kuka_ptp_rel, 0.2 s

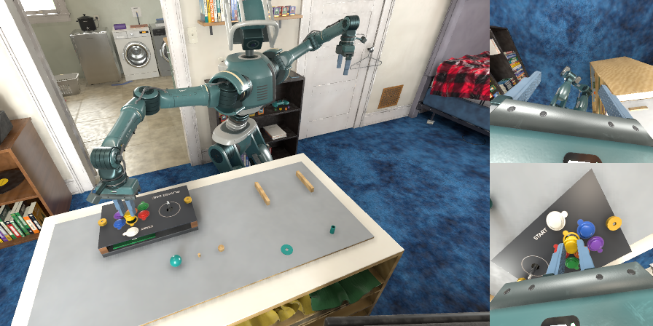R joints 75 125 -92 65 -76 80 1, 22 -766 964, 1 -1 -100, -88 -47 0, 23. L joints 128 69 -97 106 112 -113 71, 370 346 1169, 0 0 -100, 50 -86 0, 110. Torso joints 398. Base. Camera 662 -1070 1573, -43 69 -58, 85 52 -2

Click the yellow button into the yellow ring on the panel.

R: PTP_REL {A1 0.13, A2 -0.10, A3 -0.35, A4 -0.17, A5 0.07, A6 -0.21, A7 -0.14}
R: GRIP(0.1)
L: PTP_REL {A1 0.01, A2 -0.04, A3 0.00, A4 0.01, A5 0.02, A6 0.00, A7 0.05}
